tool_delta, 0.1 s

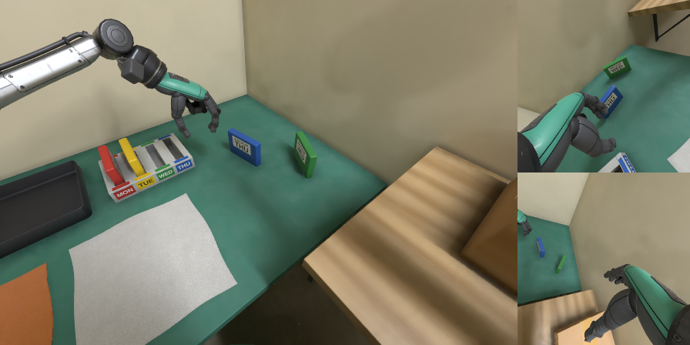R 265 -31 184, 0 100 0, 10 0 100, 96, tips 15 -12 123, 21 106 124, 4 106 125, -13 107 122, -28 104 102. L -148 296 435, 2 100 -6, -90 -1 -43, 47, tips 15 -16 125, 24 -78 126, 6 -77 125, -10 -40 66, -21 -39 60. Base. Head 6 38. Camera 1281, -1 72 69, 100 1 0

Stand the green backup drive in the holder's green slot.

R500500500500500500500 L521450501500498506501t500500500i500500500m500499500r500500500l500500500 B500500500 E500499
